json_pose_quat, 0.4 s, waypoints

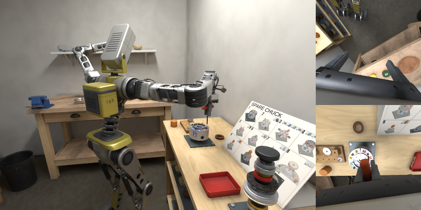R 311 -463 191, -1 -1 -100, -53 -85 1, 15. L 331 316 411, 0 0 -100, 0 100 0, 110. Base. Camera -552 -799 509, 74 60 -28, 62 -78 -3
{"right": {"position": [0.311, -0.463, 0.191], "rotation": [0.005, 0.961, -0.276, -0.006], "gripper": 0.015}, "left": {"position": [0.331, 0.316, 0.411], "rotation": [0.000, -0.001, 1.000, 0.000], "gripper": 0.110}, "base": [0.000, 0.000, 0.000]}

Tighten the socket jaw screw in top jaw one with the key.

{"right": {"position": [0.311, -0.463, 0.162], "rotation": [0.001, 0.956, -0.292, -0.008], "gripper": 0.000}, "left": {"position": [0.331, 0.316, 0.410]}}
